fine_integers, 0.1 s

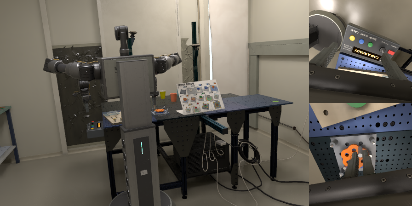R 458 -339 104, -1 0 -100, 100 1 -1, 11. L 412 265 148, 0 0 -100, 100 0 0, 102. Base. Camera -1632 426 574, 92 -34 -20, -36 -93 -7
45812,-33947,10403,-22033,-22364,79,1070,41249,26475,14811,-22214,-22213,1,10153,0,0,0

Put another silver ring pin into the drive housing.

45822,-33889,9456,-22070,-22370,29,38,41254,26503,14806,-22216,-22211,5,10153,-18,-1,0
